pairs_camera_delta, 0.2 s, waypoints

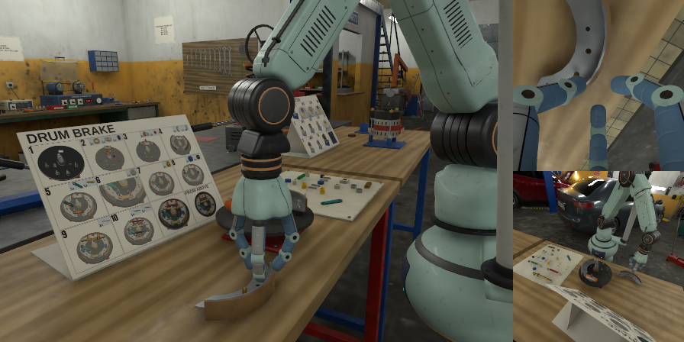R 10 149 572, 2 97 26, 79 14 -60, 30, tips 0 -23 147, 20 12 146, -20 11 146. Base. Camera 355, -1 -97 -25

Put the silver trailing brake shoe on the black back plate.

position x=+1 y=+8 z=+3 rotation rx=-0.2 ry=-0.1 rz=+0.5 thumb thumb_x=+0 thumb_y=+0 thumb_z=+0 index index_x=+0 index_y=+0 index_z=+0 middle middle_x=+0 middle_y=+0 middle_z=+0 | base forward=+0 left=+0 turn_left=+0.0
